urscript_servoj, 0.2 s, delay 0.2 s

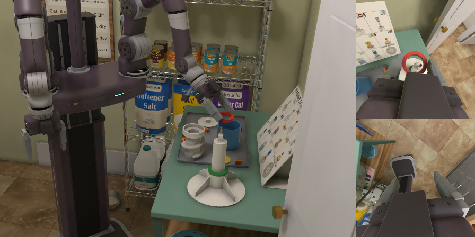R joints 16 9 24 126 0 21 -16, 320 -262 273, 0 0 -100, 0 -100 0, 94. L joints 19 4 42 120 3 -36 -1, 455 329 312, 71 27 -65, 36 -93 0, 67. Torso joints 843. Base. Camera 1468 -553 968, -74 50 -46, 55 84 3
servoj([0.2731, 0.1612, 0.4139, 2.2040, -0.0009, 0.3631, -0.2724]) # right
rq_move(0) # right
servoj([0.3251, 0.0706, 0.7254, 2.1002, 0.0547, -0.6216, -0.0223]) # left
rq_move(75) # left
set_torso([0.843])
set_base([0.000, 0.000, 0.0000])

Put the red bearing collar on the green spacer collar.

servoj([0.2744, 0.1606, 0.4141, 2.2048, 0.0015, 0.3629, -0.2758]) # right
servoj([0.2844, 0.1236, 0.7411, 2.0512, 0.0005, -0.6453, 0.0022]) # left
rq_move(101) # left
set_base([0.000, 0.000, -0.0005])
